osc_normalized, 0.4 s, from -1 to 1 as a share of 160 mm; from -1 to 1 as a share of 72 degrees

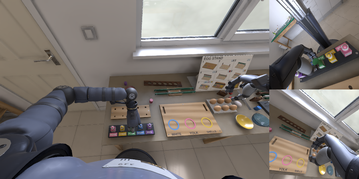R 440 -381 1142, 0 0 -100, 100 0 0, 29, tips 15 25 124, 23 69 125, 6 69 125, -10 40 66, -22 39 59. L 314 64 872, 0 0 -100, 96 27 0, 18, tips 16 -30 124, 25 -65 125, 7 -63 125, -10 -41 57, -22 -41 51. Base. Head 9 53. Camera 124 11 1505, 60 9 -79, 15 -99 0

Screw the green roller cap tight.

[0.000, 0.000, 0.000, 0.000, 0.000, 0.000, 0.39, 0.000, 0.000, 0.000, 0.000, 0.000, 0.000, 0.000, 0.000, 0.000, 0.000, 0.000, 0.000, 0.000, 0.000, 0.000, 0.000, -0.001, -0.002, -0.006, 0.002, -0.658, 0.94, -0.007, -0.001, 0.002, 0.000, 0.000, 0.000, 0.000, 0.000, 0.000, 0.000, 0.000, 0.000, 0.000, 0.000, 0.000, 0.000, 0.000, 0.000, 0.000, 0.000]
